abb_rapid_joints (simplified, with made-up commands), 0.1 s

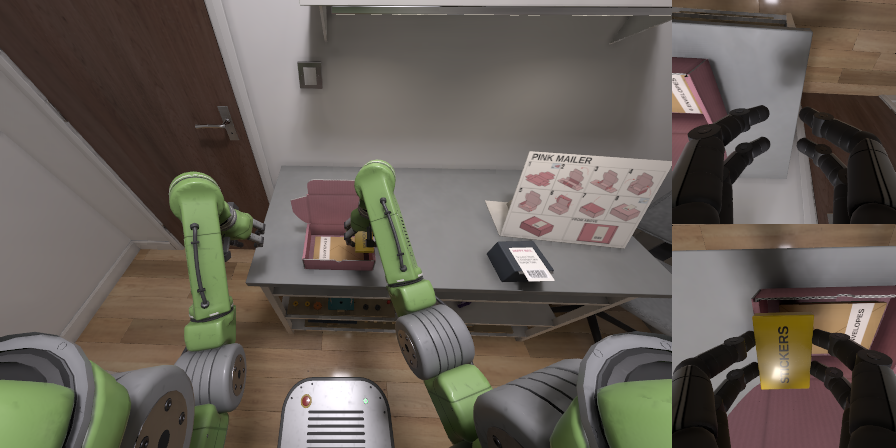R joints -16 -16 94 41 54 -145 -16, 512 -86 124, 15 -1 -99, 2 100 -1, 49, tips 18 -32 146, 18 33 146, -18 33 146, -18 -32 146. L joints 9 -34 93 72 62 -146 -38, 485 247 161, 34 0 -94, 0 100 0, 29, tips 18 22 146, 18 -22 146, -18 -22 146, -18 22 146. Torso joints 630. Base. Head 0 50. Camera 109 0 672, 64 0 -77, 0 -100 0
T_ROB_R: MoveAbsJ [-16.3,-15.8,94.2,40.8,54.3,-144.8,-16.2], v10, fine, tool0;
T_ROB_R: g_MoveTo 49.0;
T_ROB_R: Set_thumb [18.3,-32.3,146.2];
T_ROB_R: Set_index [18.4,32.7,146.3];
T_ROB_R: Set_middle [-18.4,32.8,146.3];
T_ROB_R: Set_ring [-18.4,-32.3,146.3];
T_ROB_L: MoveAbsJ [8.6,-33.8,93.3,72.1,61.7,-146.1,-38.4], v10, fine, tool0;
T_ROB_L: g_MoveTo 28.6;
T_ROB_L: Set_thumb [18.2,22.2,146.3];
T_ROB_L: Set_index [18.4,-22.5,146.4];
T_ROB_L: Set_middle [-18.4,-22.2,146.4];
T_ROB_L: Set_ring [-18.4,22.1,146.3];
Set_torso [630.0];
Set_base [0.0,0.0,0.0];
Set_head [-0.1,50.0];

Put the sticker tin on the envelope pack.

T_ROB_R: MoveAbsJ [-19.9,-8.8,91.0,34.4,53.9,-143.4,-13.3], v300, fine, tool0;
T_ROB_R: g_MoveTo 34.3;
T_ROB_R: Set_thumb [18.3,-14.2,141.0];
T_ROB_R: Set_index [18.4,5.7,138.3];
T_ROB_R: Set_middle [-18.4,6.7,138.7];
T_ROB_R: Set_ring [-18.4,-7.2,138.8];
T_ROB_L: MoveAbsJ [8.7,-33.9,93.4,72.1,61.8,-146.2,-38.3], v10, fine, tool0;
T_ROB_L: g_MoveTo 29.0;
T_ROB_L: Set_thumb [18.2,22.4,146.4];
T_ROB_L: Set_index [18.4,-22.8,146.5];
T_ROB_L: Set_middle [-18.4,-22.0,146.5];
T_ROB_L: Set_ring [-18.4,23.0,146.4];
Set_base [-0.1,0.0,0.0];
